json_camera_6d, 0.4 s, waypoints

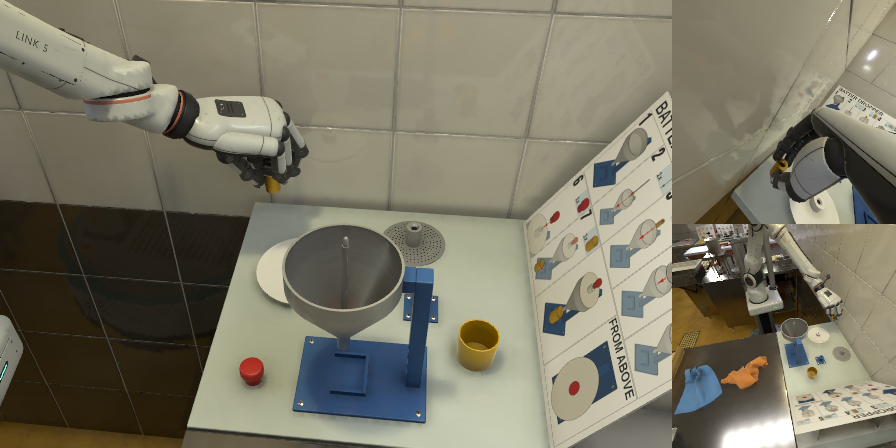R -102 -82 1085, 21 57 79, 94 -34 0, 15, tips 21 44 176, 33 80 178, 9 81 177, -14 58 84, -30 57 76. Base. Camera 1621, -1 -74 -67
{"arm": {"position": [-0.102, -0.082, 1.085], "rotation": [-0.270, -0.746, 0.609, 0.941, -0.340, 0.000], "gripper": 0.015, "thumb": [0.021, 0.044, 0.176], "index": [0.033, 0.080, 0.178], "middle": [0.009, 0.081, 0.177], "ring": [-0.014, 0.058, 0.084], "little": [-0.030, 0.057, 0.076]}, "base": [0.000, 0.000, 0.000]}

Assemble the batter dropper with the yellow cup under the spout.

{"arm": {"position": [-0.097, -0.139, 1.004], "rotation": [-0.299, -0.734, 0.609, 0.935, -0.353, 0.034], "gripper": 0.000, "thumb": [0.022, 0.058, 0.172], "index": [0.032, 0.072, 0.175], "middle": [0.008, 0.073, 0.174], "ring": [-0.015, 0.059, 0.080], "little": [-0.030, 0.058, 0.073]}, "base": [0.000, 0.000, 0.000]}
